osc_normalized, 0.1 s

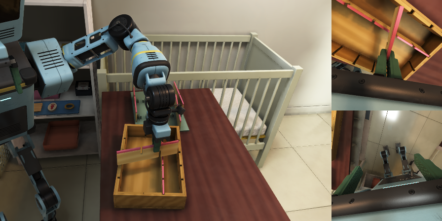R 365 21 405, 0 0 -100, 0 -100 0, 110. L 540 407 146, -1 -1 -100, 93 -37 -1, 4. Base. Camera 1026 -36 772, -58 57 -58, 66 75 7

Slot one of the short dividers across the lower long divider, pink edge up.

[0.000, 0.000, 0.000, 0.000, 0.000, 0.000, -1.00, 0.100, -0.063, -0.018, -0.014, -0.006, -0.119, 1.00, 0.000, 0.000, 0.000]
